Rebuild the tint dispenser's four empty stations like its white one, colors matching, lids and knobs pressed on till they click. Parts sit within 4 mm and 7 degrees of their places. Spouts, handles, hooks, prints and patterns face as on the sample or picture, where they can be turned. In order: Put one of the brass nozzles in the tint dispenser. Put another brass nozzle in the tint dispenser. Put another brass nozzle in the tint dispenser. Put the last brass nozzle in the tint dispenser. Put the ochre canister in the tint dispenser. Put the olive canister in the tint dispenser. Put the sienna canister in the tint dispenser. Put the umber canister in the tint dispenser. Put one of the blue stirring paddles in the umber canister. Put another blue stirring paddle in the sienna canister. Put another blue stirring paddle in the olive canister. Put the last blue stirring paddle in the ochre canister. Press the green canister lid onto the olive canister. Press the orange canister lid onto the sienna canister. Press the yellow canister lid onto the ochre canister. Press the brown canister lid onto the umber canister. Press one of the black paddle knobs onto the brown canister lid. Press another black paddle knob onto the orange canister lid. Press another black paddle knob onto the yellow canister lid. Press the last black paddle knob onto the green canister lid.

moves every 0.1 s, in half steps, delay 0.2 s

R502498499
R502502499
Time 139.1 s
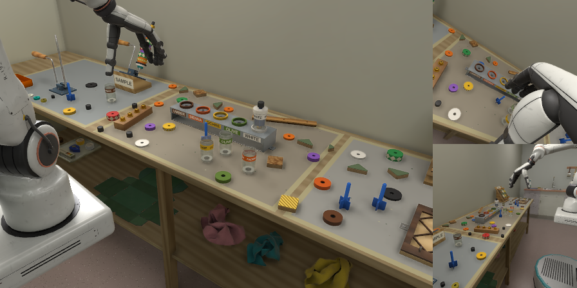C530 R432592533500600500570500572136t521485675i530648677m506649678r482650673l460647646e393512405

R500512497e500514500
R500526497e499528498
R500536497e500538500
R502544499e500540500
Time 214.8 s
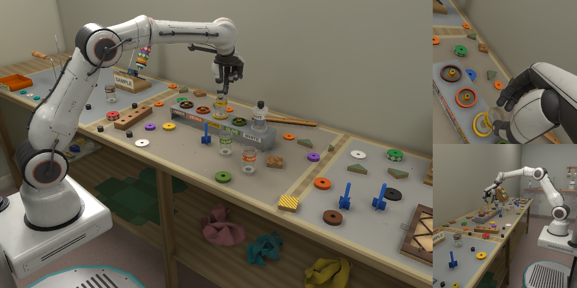C530 R505636587500600500517500599029t522541677i533591678m509592678r486557593l470556585e420567493

R496516495
R495516494t500501500
R495518491i500501500m499500501
R494518492
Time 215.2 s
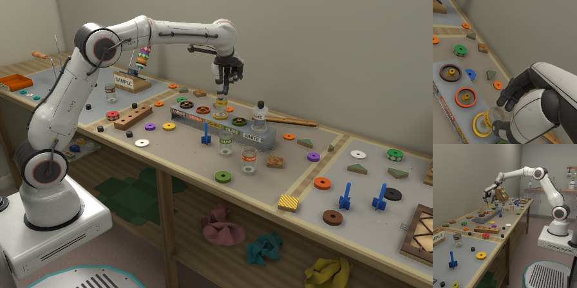C530 R505637587501600501517499599030t521541677i533591678m509592677r486557593l470556585e419567493

R492518491i501500499
Rm500498501
hold
Rm501497501
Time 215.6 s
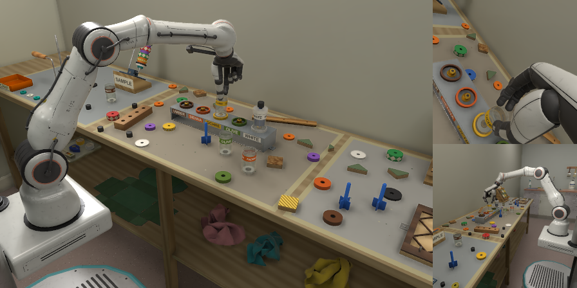C530 R504637586502600502517498599030t521541677i534592678m508593678r486557593l470556585e418566492

hold
Rt500496500i499504501m501500501
R499512498492500506500t500490500i499509501m501507501
R501506502489500509500t500489500m501508501
R505502506490500510500t500494500i500505500m501509501
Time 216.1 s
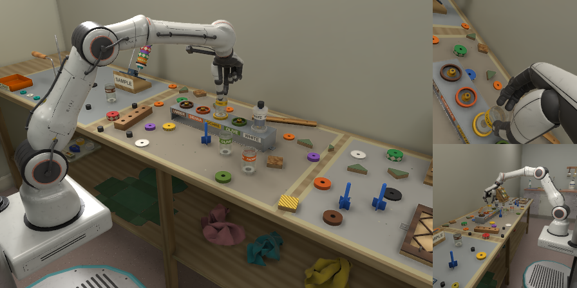C530 R504637586502600502517498599033t521540677i534594678m509594678r486557593l470556585e418566492

R505496506492500509500t500499500m500507501
hold
R499496498
Rm500498500
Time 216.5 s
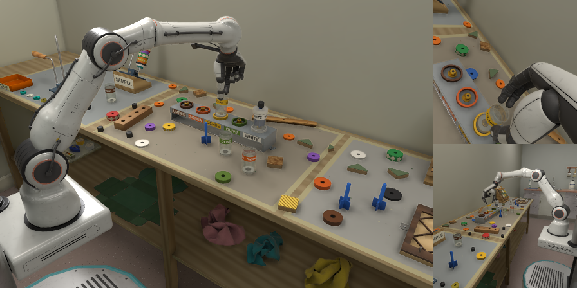C530 R505636587496600496517505598049t521532677i533600678m510603678r486557593l470556585e423570496

hold
Rm500497500
hold
hold
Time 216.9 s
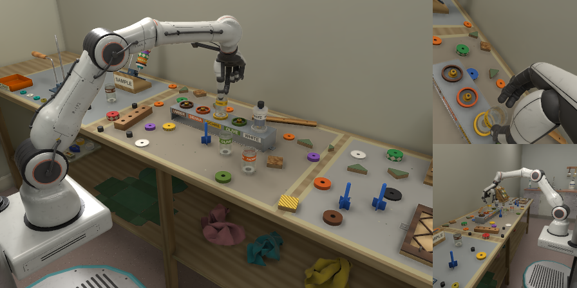C530 R505636587496600496517505598048t521532677i533600678m509602678r486557593l470556585e423571496

R499502498
R499506498
R499508498
R499508498
hold
